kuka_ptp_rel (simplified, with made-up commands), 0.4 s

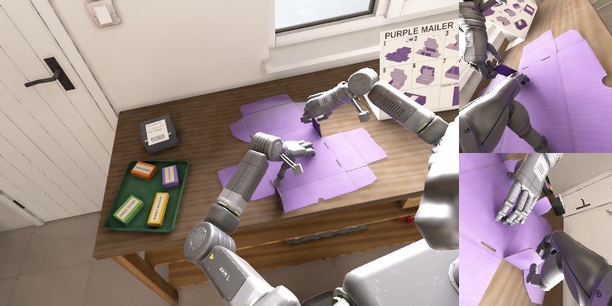R joints 67 29 -42 72 75 -68 -63, 660 -163 51, 39 -3 -92, 17 98 4, 10, tips 17 28 107, 18 62 108, 6 43 73, -10 40 66, -21 39 60. L joints 67 20 -61 86 70 -66 -18, 531 -25 -3, 1 -2 -100, -31 95 -2, 96, tips 15 37 105, 21 -130 107, 4 -131 108, -13 -131 104, -30 -124 85. Torso joints 196. Base. Camera 37 274 770, 65 -12 -75, -33 -93 -14

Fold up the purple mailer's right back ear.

R: PTP_REL {A1 0.08, A2 1.03, A3 0.04, A4 0.27, A5 0.55, A6 -0.64, A7 -3.85}
R: GRIP(0.7)
R: SET_thumb({thumb_x -0.1, thumb_y 4.7, thumb_z 0.1})
R: SET_index({index_x 0.5, index_y -6.1, index_z 0.5})
L: SET_middle({middle_x 1.0, middle_y 1.0, middle_z 0.1})
